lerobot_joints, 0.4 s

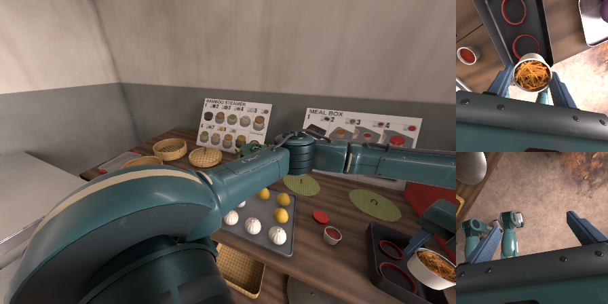R joints -7 112 14 115 113 -86 29, 356 -385 175, 0 0 -100, 0 -100 0, 110. L joints 90 8 -80 75 87 -100 61, 493 -12 118, 0 0 -100, -11 -99 0, 58. Torso joints 281. Base. Head 58 30. Camera 77 77 454, 45 74 -50, 85 -53 0
{"right_j1.pos": -7.1, "right_j2.pos": 112.1, "right_j3.pos": 14.3, "right_j4.pos": 115.5, "right_j5.pos": 112.6, "right_j6.pos": -86.4, "right_j7.pos": 28.9, "right_grip.pos": 100, "left_j1.pos": 89.7, "left_j2.pos": 8.1, "left_j3.pos": -80.0, "left_j4.pos": 75.3, "left_j5.pos": 87.4, "left_j6.pos": -99.6, "left_j7.pos": 60.9, "left_grip.pos": 53, "t1.pos": 281.0, "forward.pos": 0.0, "left.pos": 0.0, "turn_left.pos": 0.0, "pan.pos": 58.3, "tilt.pos": 30.1}

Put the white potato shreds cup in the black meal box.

{"right_j1.pos": -7.1, "right_j2.pos": 112.2, "right_j3.pos": 14.4, "right_j4.pos": 115.5, "right_j5.pos": 112.7, "right_j6.pos": -86.3, "right_j7.pos": 29.0, "right_grip.pos": 100, "left_j1.pos": 89.7, "left_j2.pos": 8.2, "left_j3.pos": -80.0, "left_j4.pos": 75.4, "left_j5.pos": 87.4, "left_j6.pos": -99.6, "left_j7.pos": 60.9, "left_grip.pos": 49, "t1.pos": 281.0, "forward.pos": 8.9, "left.pos": -18.8, "turn_left.pos": -0.6, "pan.pos": 58.1, "tilt.pos": 30.1}
